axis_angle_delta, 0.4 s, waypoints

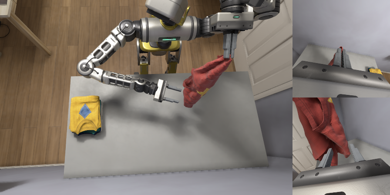R 415 23 1055, 33 94 -3, 94 -33 -1, 54. L 387 110 1427, 88 -2 -47, -3 -100 0, 4. Base. Camera 639 -195 1902, -26 6 -96, 8 100 4

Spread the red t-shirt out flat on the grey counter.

right position: 1.3 3.1 0.0; rotation: -0.99 -0.08 -0.13 0.8
left position: 0.0 0.0 -0.1; rotation: -0.89 -0.40 0.22 0.1; gripper: 0.3
base: 0.0 0.0 0.0
